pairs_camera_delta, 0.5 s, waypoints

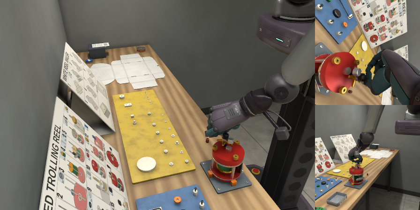R 178 91 758, -10 48 87, -96 16 -21, 0, tips 16 42 104, 19 52 109, 7 45 63, -10 43 56, -22 42 51. Base. Camera 614, -3 -85 -53

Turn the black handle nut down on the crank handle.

position x=+42 y=-3 z=+2 rotation rx=-0.2 ry=-0.2 rz=+0.0 thumb thumb_x=+3 thumb_y=+5 thumb_z=-1 index index_x=+2 index_y=-8 index_z=-5 middle middle_x=+0 middle_y=+0 middle_z=+2 ring ring_x=-1 ring_y=-1 ring_z=+1 little little_x=+0 little_y=+0 little_z=+1 | base forward=+0 left=+0 turn_left=-0.1
